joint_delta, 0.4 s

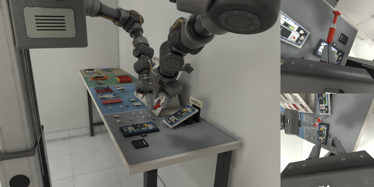R joints 76 40 -108 127 -38 -22 -43, 384 -98 185, 8 54 -84, 41 -78 -46, 42. L joints 78 26 -128 109 -15 -13 -89, 401 53 102, 0 -58 -82, -91 -33 23, 0. Torso joints 935. Base. Camera 106 -773 430, 27 92 -29, 96 -28 0

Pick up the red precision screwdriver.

R434416554393582583691500 L447610557503537586151499 B500500500
